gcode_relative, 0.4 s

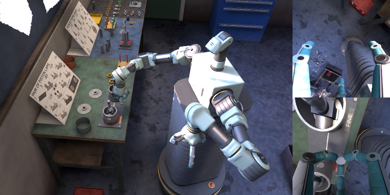R 505 -249 85, 0 -4 -100, -80 60 -3, 20, tips 0 -19 132, 16 8 132, -16 8 132. L 305 368 385, 0 0 -100, 72 -70 0, 142, tips 0 82 147, 71 -41 147, -71 -41 147. Base. Camera 660 926 1390, -18 -65 -73, -97 25 2

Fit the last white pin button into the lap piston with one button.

T1 G91 G1 X0.6 Y0.1 Z-29.1 A-0.2 B-0.1 C1.2 S5.0
T2 G91 G1 X-0.4 Y-0.2 Z0.1
